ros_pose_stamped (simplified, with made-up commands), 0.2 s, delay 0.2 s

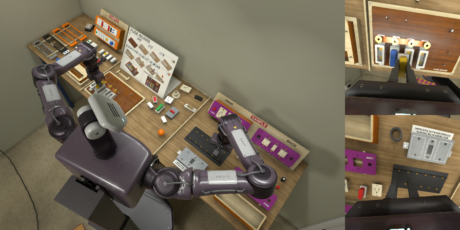R 419 -335 130, 0 0 -100, 0 100 0, 24. L 516 495 111, 0 0 -100, -23 -97 0, 17. Base. Camera -139 -340 1270, 48 24 -85, 45 -89 0
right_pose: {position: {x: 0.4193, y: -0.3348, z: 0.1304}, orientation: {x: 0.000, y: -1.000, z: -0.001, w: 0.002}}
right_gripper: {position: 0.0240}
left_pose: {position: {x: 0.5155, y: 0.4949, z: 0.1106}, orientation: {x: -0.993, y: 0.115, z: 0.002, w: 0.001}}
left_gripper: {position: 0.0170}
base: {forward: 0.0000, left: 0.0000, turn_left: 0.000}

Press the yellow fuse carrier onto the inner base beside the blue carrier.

right_pose: {position: {x: 0.4190, y: -0.3342, z: 0.1310}, orientation: {x: 0.000, y: -1.000, z: -0.002, w: 0.002}}
left_pose: {position: {x: 0.5227, y: 0.4856, z: 0.0884}, orientation: {x: -0.991, y: 0.136, z: 0.000, w: -0.002}}
left_gripper: {position: 0.0000}
base: {forward: 0.0000, left: 0.0001, turn_left: 0.000}
